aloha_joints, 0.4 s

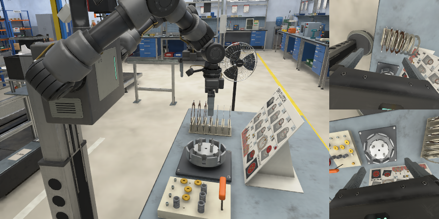R joints 130 -13 -137 87 -33 42 -165, 526 23 247, 0 0 -100, 0 100 0, 110. L joints 136 45 -124 119 -76 27 62, 448 337 302, 0 0 -100, 100 -10 0, 110. Torso joints 816. Base. Camera 493 -869 575, -15 92 -36, 99 15 -2
[2.380, 0.791, -2.171, 2.081, -1.319, 0.476, 1.084, 1.00, 2.271, -0.234, -2.396, 1.514, -0.580, 0.726, -2.881, 1.00, 0.816, 0.000, 0.000, 0.000]

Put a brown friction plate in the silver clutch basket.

[2.346, 0.797, -2.175, 2.092, -1.301, 0.438, 1.094, 0.64, 2.263, -0.228, -2.380, 1.506, -0.607, 0.725, -2.805, 0.67, 0.816, 0.000, 0.000, -0.001]
